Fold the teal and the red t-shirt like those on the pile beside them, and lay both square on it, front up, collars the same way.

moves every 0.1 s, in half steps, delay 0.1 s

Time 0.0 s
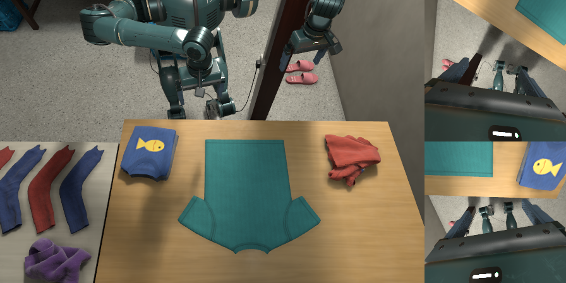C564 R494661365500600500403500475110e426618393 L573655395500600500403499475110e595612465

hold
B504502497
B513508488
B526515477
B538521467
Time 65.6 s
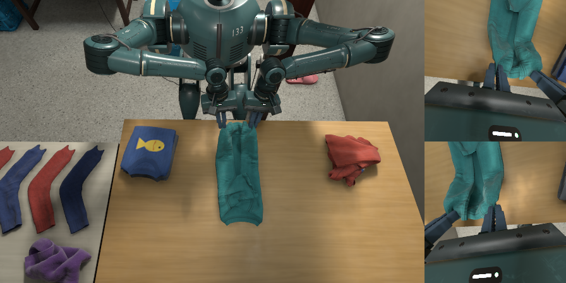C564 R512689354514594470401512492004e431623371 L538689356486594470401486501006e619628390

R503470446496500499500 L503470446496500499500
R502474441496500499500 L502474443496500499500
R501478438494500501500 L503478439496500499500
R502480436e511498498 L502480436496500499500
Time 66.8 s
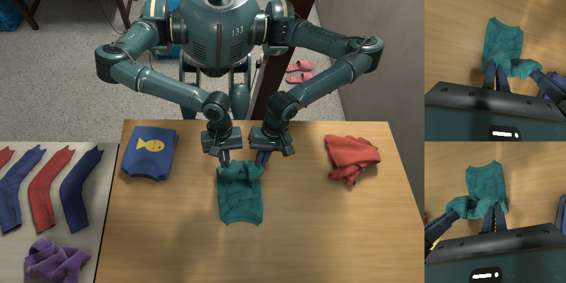C564 R513680314514591462401511491004e437627367 L540680316487592462401486502006e609629381

R502518443 L502518443494500501500
R501522448496500499500 L501520448496500499500
R501526452 L501526452
R502528458496500499500 L502528458496500499500
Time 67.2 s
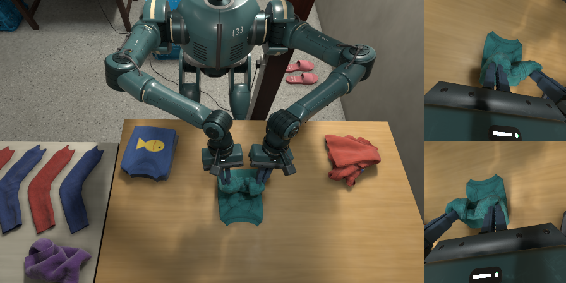C564 R513685302514590459401511491004e443633364 L540685303486590459401487503006e603633375

R501530462496500499500 L501530462
R501530467 L501532467497500501500
R500532471497500501500 L501532469497500501500
R501534474 L502534475
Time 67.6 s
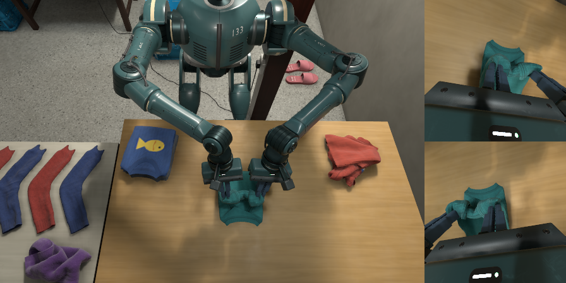C564 R514691295514589458401511491004e446637363 L540691296486590458401486503006e601636373

R502534479497500501500 L501534481497500501500
R501534484 L500534483497500501500
R501534488497500501500 L501534488
R501534491 L501534491498500499500
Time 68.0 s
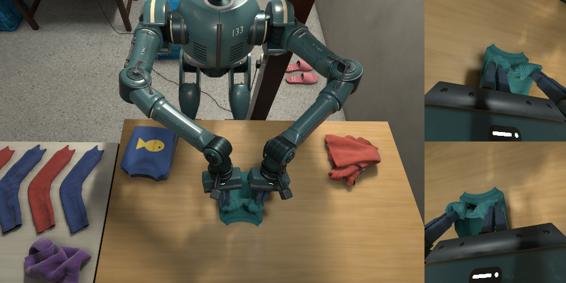C564 R514699290513589456401510491004e449643362 L540699291486589456401486503006e598642370

R501532496498500499500 L501532496e495508497
R499528497 L501528496497500501500
R498518499 L499516497
L500506500
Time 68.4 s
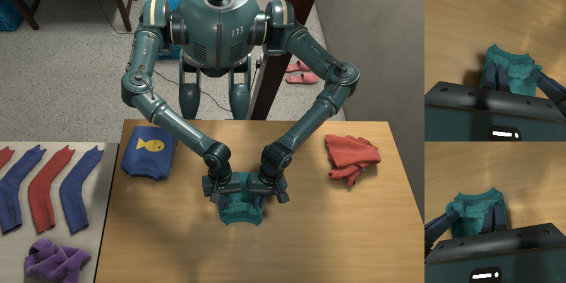C564 R514705289514588455401511490004e449645361 L540704290486588455401486504006e598643370

hold
hold
R502490501 L501490503
R501478503 L501480503
R500472507e498476503 L501472506
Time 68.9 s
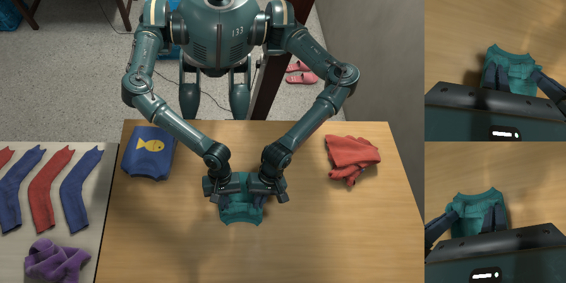C564 R514704289514588455401511490004e449645361 L540704291486588455401486504006e598643370

R499472509 L499470509
R499470512 L499470512
R500472514 L500472514
R499470523 L499472523
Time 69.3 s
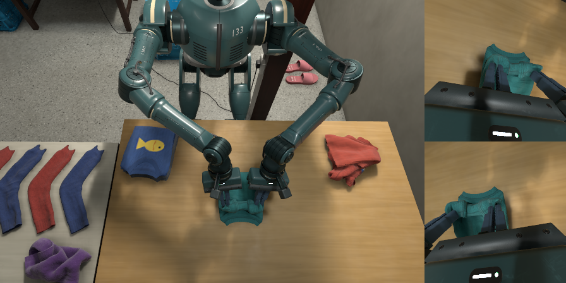C564 R514697292514588455401511490004e447640362 L540697293486588455401486504006e600639371

R500472532 L499472531
R500476532 L500476532
R501486527 L501484527
R500504514 L500504514
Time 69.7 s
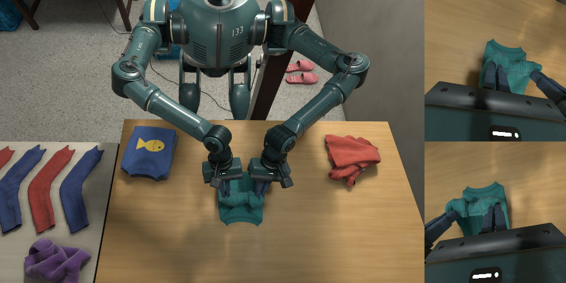C564 R514692297514588455401511490004e444636363 L540692298486588455401486504006e603637374

R501522503 L501522503
R499536494 L501536496
R500538493 L500538493
R500534493 L498536492
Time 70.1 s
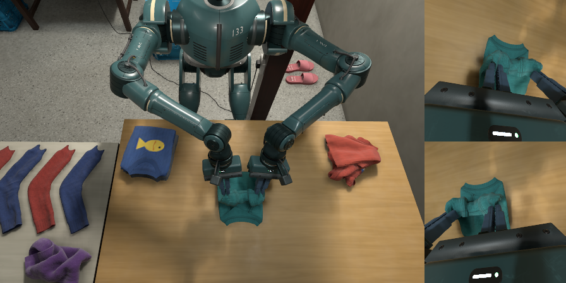C564 R514697298514588455401511491004e444638363 L540697300486588455401486504006e603639374

R500530493 L500532493
R500526493 L500526493
R501522496 L501522496
R499514497 L499512497
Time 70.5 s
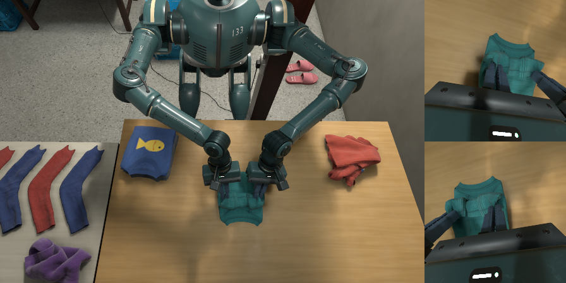C564 R514702297514588455401511491004e444641362 L540703298486588455401486504006e603641373

hold
hold
hold
R501486506502500501500 L499486504503500499500
R500472510504500501500 L500474510504500501500
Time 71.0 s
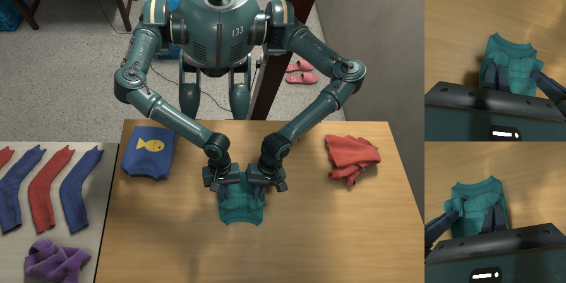C564 R514704297514588455401511490004e445642362 L540704298486588455401486504006e602642372

R500464514504500501500 L500464514504500501500
R499466516504500501500 L500464517504500501500
R499464519506500499500 L498464521506500499500e503474509
R500462522506500499500 L500462522506500499500
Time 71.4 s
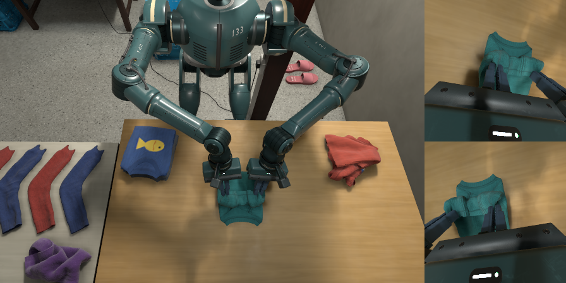C564 R514697300514590458401511491004e443637363 L540697301486590458401486503006e603637374

R498460525507500500500 L499460523507500500500
R499458526507500500500 L499460526506500502500
R500460529507500500500 L499458531507500500500
R501458534509500501500 L499458533510500500500
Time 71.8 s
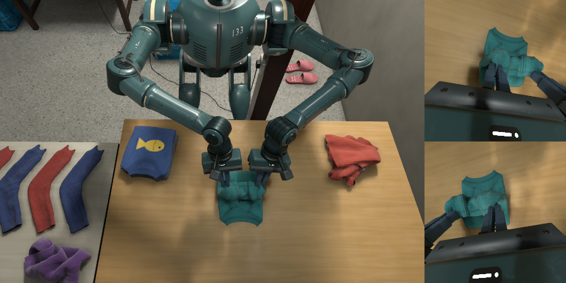C564 R513689305514591462401512491004e442634364 L540689306486591462401486503006e605634376

R499456538512500501500 L500456536512500501500
R499456540512500501500 L501456542512500501500
R500460543512500501500 L500460546512500501500
R501464549512500501500 L500466550512500501500
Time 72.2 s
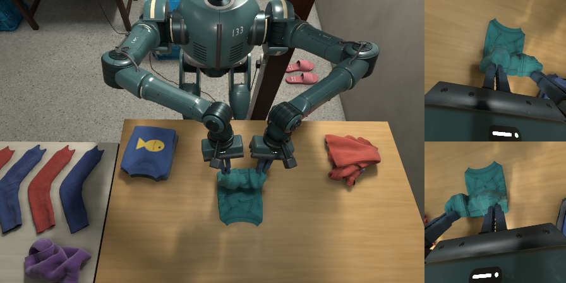C564 R514679314514594470401512492004e440628366 L540679315486594470401486501006e607629379

R500474558512500501500e487476513 L500474558512500501500
R500482565510500500500 L499484562510500500500
R500492550507500500500 L499490548507500500500e512486515
R500500524 L499500523
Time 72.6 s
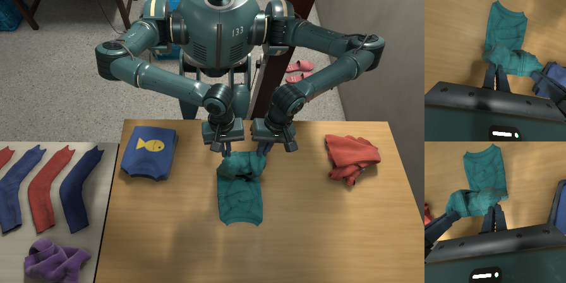C564 R514674325514596476401513493004e438624368 L540674326486596476401486500006e609627382

R501514484499500502500 L500516483498500499500
R501528452493500500500 L502530451494500498500
R502536441491500499500 L502534441491500499500
R498536446491500499500 L500534447490500500500
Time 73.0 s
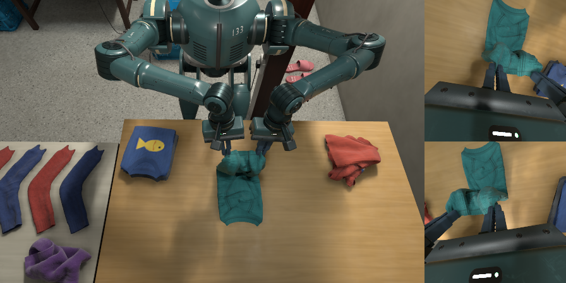C564 R514676323514596476401512493004e438626368 L540677324486596476401486500006e608627381

R499536451490500500500 L499536451490500500500
R501536455490500500500 L501538455493500500500
R501538460493500500500 L501540460493500500500
R499540463493500500500 L500540464490500500500
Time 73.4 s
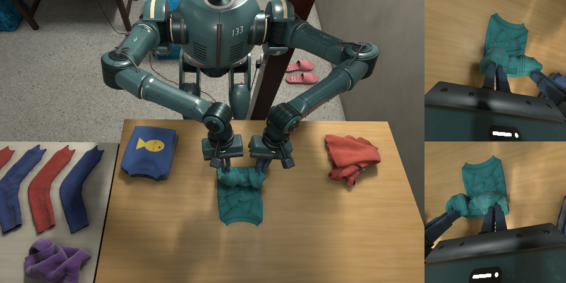C564 R514684312514594469401512492004e441631365 L540684313486594470401486501006e606632377

R499538466491500499500 L499540466
R501538467493500500500 L500536468493500500500
R501536469493500500500 L501536469493500500500
R501536474493500500500 L502536472493500500500e491512492
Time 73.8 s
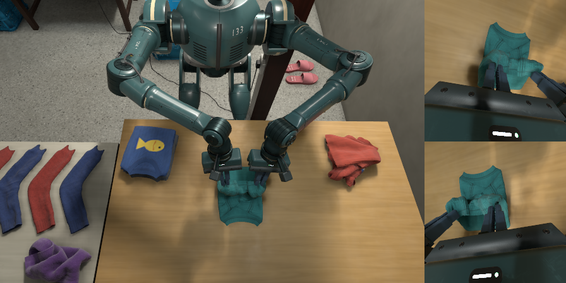C564 R513693305514592465401512492004e442636363 L540693306486593465401486502006e604636374

R500534476493500500500 L500534476493500500500
R500532476494500501500 L498530477493500500500
R500528478496500499500 L502530479
R501526484496500499500 L501526481496500499500
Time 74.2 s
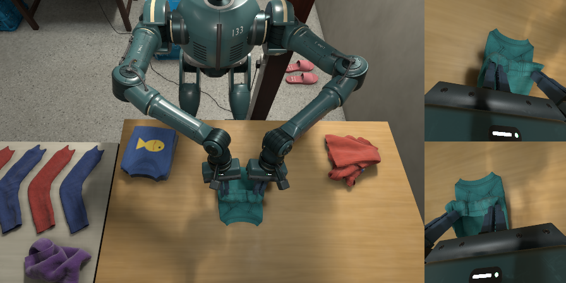C564 R514701298514591460401511491004e445642362 L540701299486591460401486503006e602640372

R500516490 L500516490
L499504497497500501500
hold
hold
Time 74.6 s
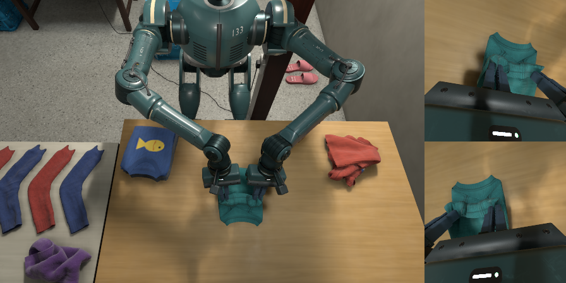C564 R514704297514590458401511491004e445643362 L540704298486590458401486503006e601642372

hold
R497500498500500500510 L504500498500500500504
R492500497500500500513 L508498496500500500511
R491498496 L509498497
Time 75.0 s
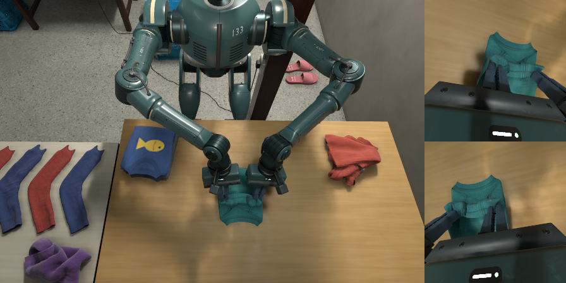C564 R513703297514590458401511491010e445643362 L540704297486590458401486503007e601642372

R492498497500500500509 L508498498500500500510
R494496498 L508496498
R494496498500500500509 L507496497500500500509
R494494498 L507494497
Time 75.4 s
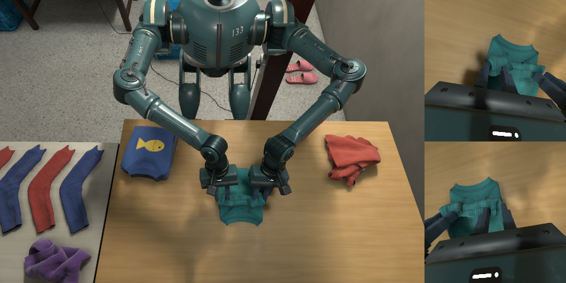C564 R512703296514590458401511491026e444643362 L542703297486590458401486503025e602642372

R494492498 L506494499
R493488500 L506486499
R494482501500500500503 L504480501500500500504
R496472499 L504470501
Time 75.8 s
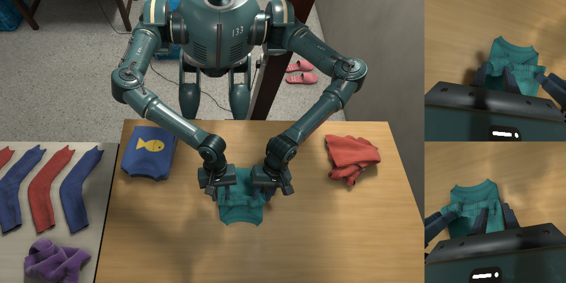C564 R510701296514590458401511491037e442641362 L544701296486590458401486503038e603641373

R497464498 L503466499
R496464499 L503466499
R494466501 L502468501501500498510
R491470506505502503500e501480506 L501472503505500496500
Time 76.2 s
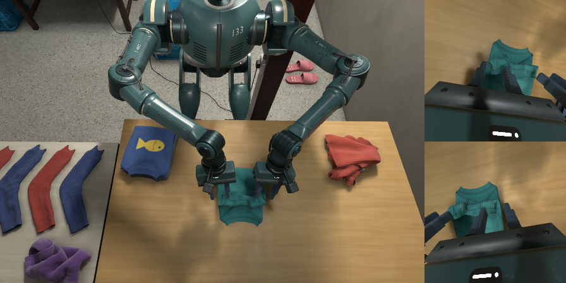C564 R509695296514590458401511491037e442639363 L544695296486590458401486503038e603639374

R486474510508504506503e504480505 L497476508511500495509
R480478518512504508500e501480506 L498480513512498493500
R473478525512504508500 L498480518512498493508
R469478532513504506500 L496482524513500492500
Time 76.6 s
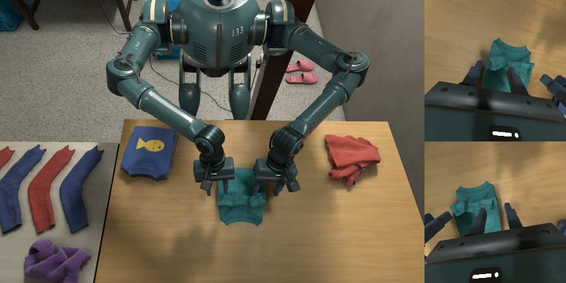C564 R506688299509593464400508494040e441634364 L544689299490593464400490501060e600635373

R466480540513504506500 L493484529513500492509
R463482545513504506500 L490484532512500493500
R459480550513504506500 L490486537512500493508
R454482553512504508500 L489488538513498492500
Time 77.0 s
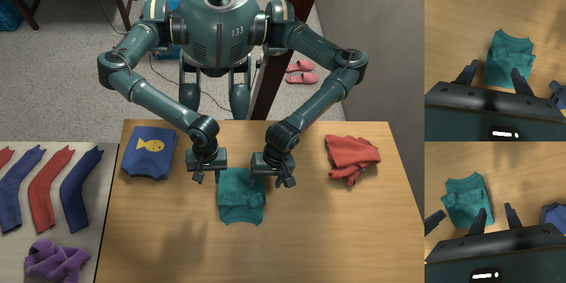C564 R499684306505596471400504497040e436631366 L543686304495596472400495501072e598632373

R455484552512504508500 L488490535512498493500
R472492534 L492494523508500496500
Le496490502
hold
